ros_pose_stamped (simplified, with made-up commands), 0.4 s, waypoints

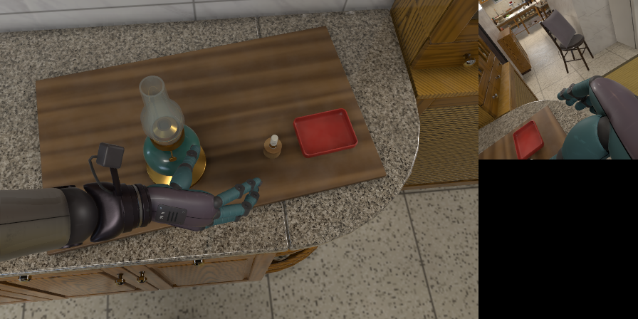R 434 -331 293, 62 -61 -49, -70 -71 -1, 96, tips 15 -8 124, 21 102 125, 4 103 125, -12 103 122, -28 100 104. Camera 201 -293 893, 37 -10 -92, -22 -98 2
pose: {position: {x: 0.4337, y: -0.3315, z: 0.2934}, orientation: {x: 0.797, y: -0.329, z: 0.470, w: 0.190}}
gripper: {position: 0.0959}
thumb: {thumb_x: 0.0149, thumb_y: -0.0085, thumb_z: 0.1242}
index: {index_x: 0.0211, index_y: 0.1022, index_z: 0.1254}
middle: {middle_x: 0.0040, middle_y: 0.1027, middle_z: 0.1253}
ring: {ring_x: -0.0125, ring_y: 0.1026, ring_z: 0.1217}
little: {little_x: -0.0279, little_y: 0.1004, little_z: 0.1045}

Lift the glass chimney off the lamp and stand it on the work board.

pose: {position: {x: 0.4857, y: -0.2690, z: 0.2787}, orientation: {x: 0.870, y: -0.112, z: 0.475, w: 0.065}}
gripper: {position: 0.0956}
thumb: {thumb_x: 0.0150, thumb_y: -0.0086, thumb_z: 0.1244}
index: {index_x: 0.0211, index_y: 0.1024, index_z: 0.1255}
ring: {ring_x: -0.0126, ring_y: 0.1027, ring_z: 0.1216}
little: {little_x: -0.0281, little_y: 0.1021, little_z: 0.1045}
